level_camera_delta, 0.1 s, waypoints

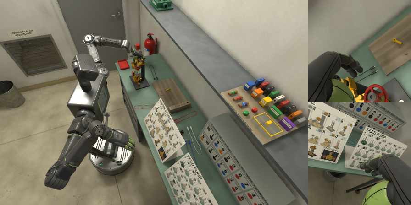R -143 908 378, -1 100 0, 100 0 -6, 96, tips 15 -12 123, 21 106 124, 4 106 125, -13 107 122, -28 104 102. L -100 968 1182, -1 100 0, -93 -1 -36, 66, tips 15 -6 125, 24 -87 125, 6 -87 125, -10 -41 66, -21 -39 59. Base. Camera 2114, 3 80 60, 100 -4 0

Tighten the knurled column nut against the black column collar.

R500500501501501499500t500500500 L499505495500495500499t500499500i500500500m500500500l500500500 B500500500
